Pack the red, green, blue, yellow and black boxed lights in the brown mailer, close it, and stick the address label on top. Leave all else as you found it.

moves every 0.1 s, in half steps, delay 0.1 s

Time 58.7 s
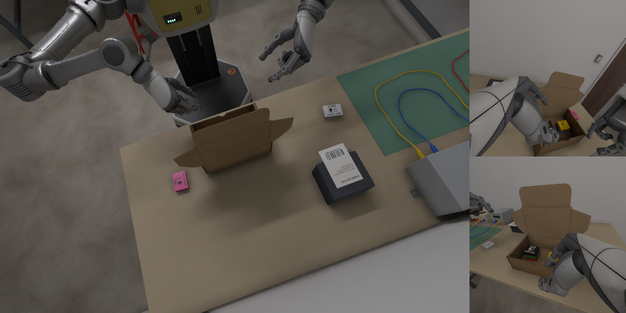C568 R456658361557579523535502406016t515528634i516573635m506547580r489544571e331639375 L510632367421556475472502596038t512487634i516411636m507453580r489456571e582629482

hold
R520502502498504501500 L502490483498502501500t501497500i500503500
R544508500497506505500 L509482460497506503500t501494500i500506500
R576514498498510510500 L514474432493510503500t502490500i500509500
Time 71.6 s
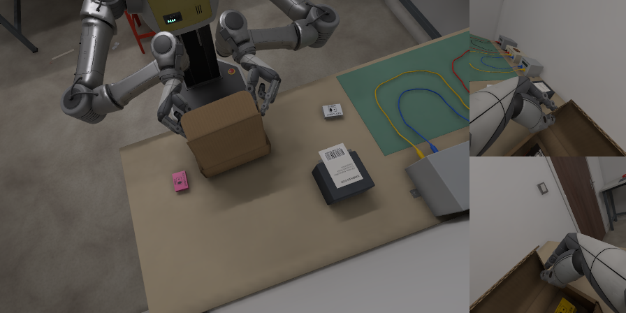C568 R460647329565544438431499428000t517544634i516568638m507548568r489546560e367660365 L504647344482544412402499519000t517458634i531441637m507452568r488453560e555662431

R492504499503476500500t501514495e445500508 L506502498503526497500
R487504497503474500500t501515494 L510502497503530497500t504484494i492522491
R482506494503472503500t501515494 L516502497503534497500e544494554
R478506489504470505500t501512496i504478493 L517502496503536497500t503487495i498519493e550488562
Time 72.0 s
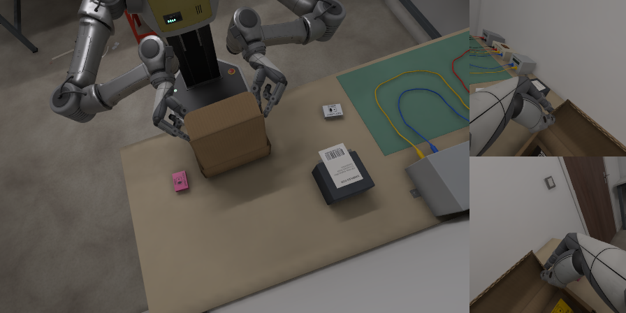C568 R458647329571545446440499420000t517544634i516565638m507548568r489546560e359660366 L506647344471545416405500532000t517458634i522440637m507452568r488453560e561662437

R476504486504468505500t500505498i501493498 L519500495506538498500t501495498i502507498e546486560
R478504482504466505500t500499500i500503500 L522500492506540498500t500500499i506498501e539488558
R478502479504466505500 L524500488506540498500t500501500i506497501e534486555
R478498476503468503500t500499500i499504500 L525498490503538497500e529482549
